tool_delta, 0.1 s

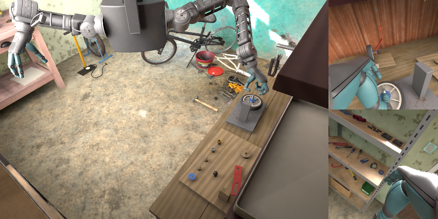R -561 479 757, 12 99 -8, -49 -1 -87, 96, tips 15 -12 123, 21 106 124, 4 106 125, -13 107 122. L 418 769 863, -20 92 -34, -83 3 56, 25, tips 17 -19 107, 17 -75 107, 6 -44 74, -10 -40 66. Base. Camera 882, -4 70 71, 100 6 0

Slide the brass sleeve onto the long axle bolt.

R500500500 L519501485500500500501t500500500i500500500m500500499r500500499 B500500500
